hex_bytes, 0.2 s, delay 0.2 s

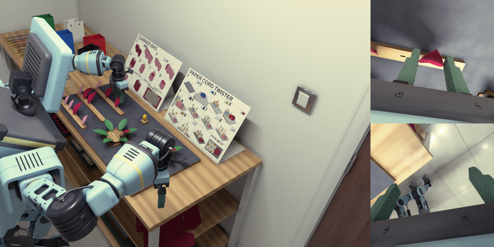R -20 854 739, 0 100 0, 25 0 -97, 110. L -264 990 1471, 1 100 0, 63 0 -78, 38. Base. Camera 1062, 5 61 79, 100 -9 0

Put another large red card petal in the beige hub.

8008008008008008000008007FF791800800800A7B800800800
